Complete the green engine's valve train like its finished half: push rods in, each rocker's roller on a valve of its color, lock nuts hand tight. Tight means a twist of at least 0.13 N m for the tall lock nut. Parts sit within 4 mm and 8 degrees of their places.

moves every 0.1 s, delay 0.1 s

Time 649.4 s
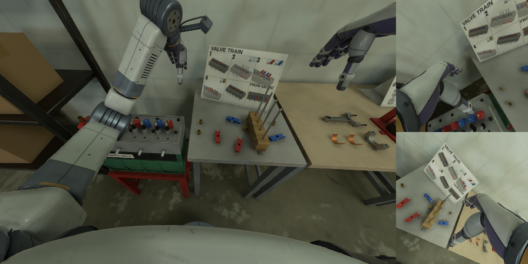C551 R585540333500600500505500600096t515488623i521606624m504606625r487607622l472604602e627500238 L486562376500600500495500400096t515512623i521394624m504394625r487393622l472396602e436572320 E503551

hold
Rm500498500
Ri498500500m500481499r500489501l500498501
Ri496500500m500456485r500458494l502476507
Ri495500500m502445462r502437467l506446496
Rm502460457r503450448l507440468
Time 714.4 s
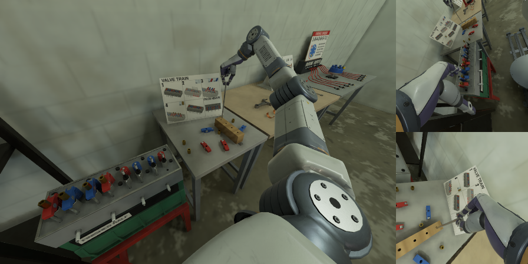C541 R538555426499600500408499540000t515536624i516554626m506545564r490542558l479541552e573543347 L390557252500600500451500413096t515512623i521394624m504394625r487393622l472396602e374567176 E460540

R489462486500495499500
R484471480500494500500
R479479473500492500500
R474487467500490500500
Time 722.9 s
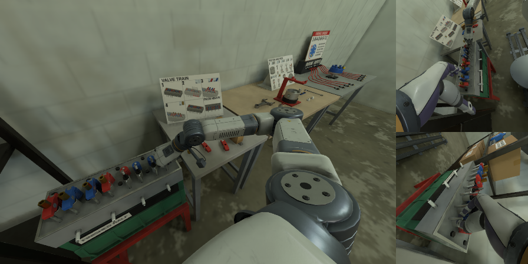C541 R467618337478591536415500447000t515536625i516554626m506544567r490541560l478540554e578568345 L390557252500600500451500413096t515512623i521394624m504394625r487393622l472396602e374567176 E460540

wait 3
Rt501502499i500497499
Rt501500500i500499500
R500501500500499500500t500498500i500502500
R500499500t500496500i500504500
R500491500500500500500t500492500i499510499m500500502r500500502l500500501
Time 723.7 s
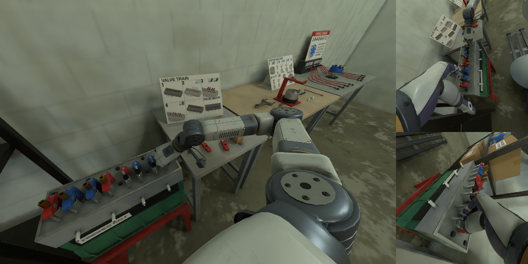C541 R467619337478591535416500446001t514534625i516555626m506544568r490541560l478540554e578568345 L390557252500600500451500413096t515512623i521394624m504394625r487393622l472396602e374567176 E460540

R500481500t501495500m500499503r500499503l501499502
R500470500t501498500i499506500m500499504r500499504l501499504
R501461500t500497500i499506500m500499503r500499503
R504454504499501500500t500493500i500508500m500500502r500500502
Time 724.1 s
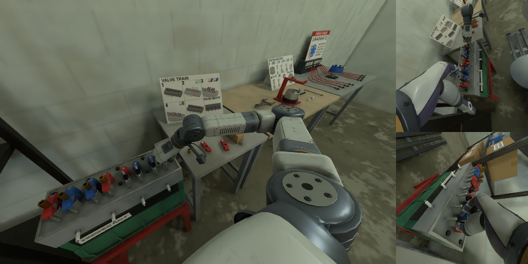C541 R467607337477591536415500447010t515529624i515565625m506543572r490540564l479539558e578565345 L390557252500600500451500413096t515512623i521394624m504394625r487393622l472396602e374567176 E460540

R510454509498501499500i500507500m500501502r500500502l500500502
R522467521495500496500
R533484531491500495500m500500501
R540495537490501495500
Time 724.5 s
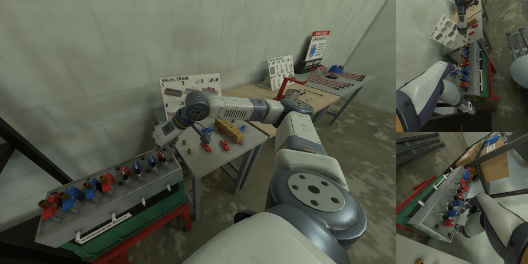C541 R474593343481593531415500447020t515522624i515571625m506544574r490540566l479539560e584559343 L390557252500600500451500413096t515512623i521394624m504394625r487393622l472396602e374567177 E460540

R541499538490501494500
R541500538490501494500
R540501537490501493500
R541501538490501493500
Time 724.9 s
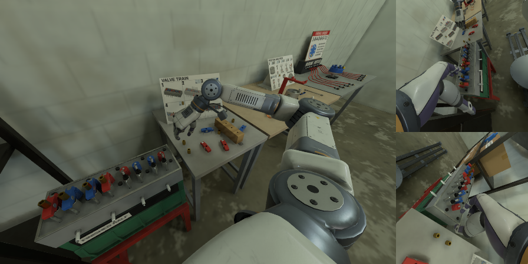C541 R491593358488598517414499448020t515522625i515571625m506543574r490540566l479539560e592558338 L390557252500600500451500413096t515512623i521394624m504394625r487393622l472396602e374567176 E460540

R540502538491501494500e503496499
R537511535492501494500
R531521529493501494500
R521533519495501496500
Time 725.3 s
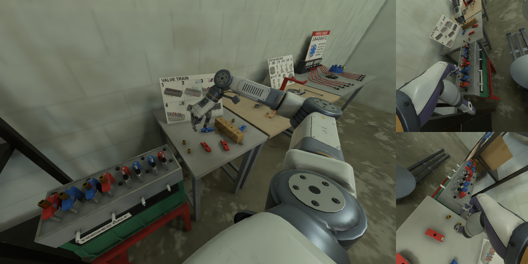C541 R508595373497600504414499450020t515522625i515571625m506543574r490540566l479539560e592558338 L390557252500600500451500413096t515512623i521394624m504394625r487393622l472396602e374567177 E460540

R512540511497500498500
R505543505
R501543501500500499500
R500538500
